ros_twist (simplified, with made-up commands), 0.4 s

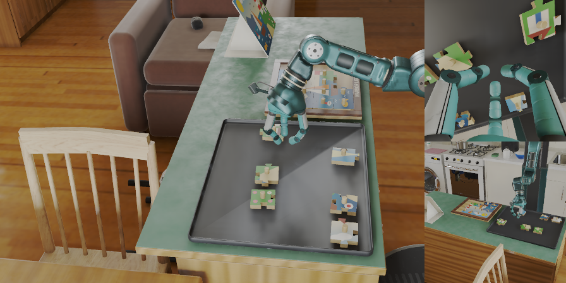R 497 -59 76, 2 -8 -100, -88 -47 2, 23, tips 0 -20 152, 17 10 152, -17 10 152. Base. Camera 618 1096 879, 5 -82 -57, -100 0 -7

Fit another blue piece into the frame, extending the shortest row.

twist: {linear: {x: -0.130, y: 0.290, z: -0.005}, angular: {x: 0.11, y: 0.02, z: 0.23}}
gripper: {position: 0.022}
thumb: {thumb_x: 0.000, thumb_y: 0.000, thumb_z: 0.000}
index: {index_x: 0.000, index_y: 0.000, index_z: 0.000}
middle: {middle_x: 0.000, middle_y: 0.000, middle_z: 0.000}
cmd_vel: {linear: {x: 0.000, y: 0.000}, angular: {z: 0.000}}
